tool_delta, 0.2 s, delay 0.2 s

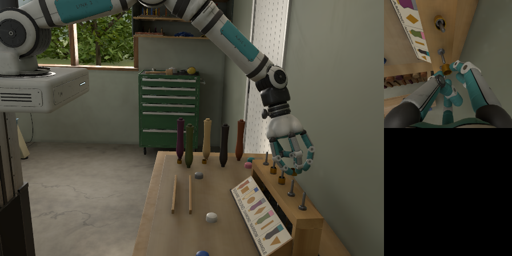R 294 349 856, 27 91 -32, 59 -42 -69, 39, tips 0 28 100, 17 -5 149, 16 22 146, -16 22 146, -15 -6 147. Base. Camera 1418, 1 27 96, 100 -3 0

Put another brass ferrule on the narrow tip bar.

R500500506499500500499t500500500i492501496m500500500r500500500l507501496
